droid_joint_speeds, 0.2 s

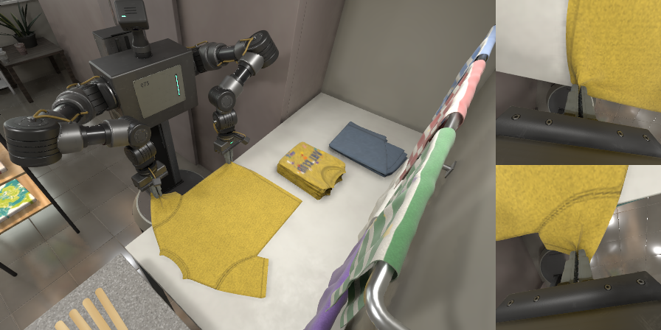R joints 114 37 -117 138 -68 -1 3, 401 -245 858, 9 1 -100, 7 -100 0, 4. L joints 115 6 -119 115 -59 8 20, 456 71 858, 8 1 -100, 7 -100 0, 4. Torso joints 624. Base. Camera 1041 -470 1649, -46 52 -72, 72 69 4

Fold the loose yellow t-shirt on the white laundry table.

[0.01, 0.00, 0.00, -0.01, 0.00, 0.01, -0.01, 0.94, 0.01, 0.01, 0.00, 0.01, 0.00, 0.00, 0.01, 1.00, 0.000, 0.000, 0.000, 0.00]
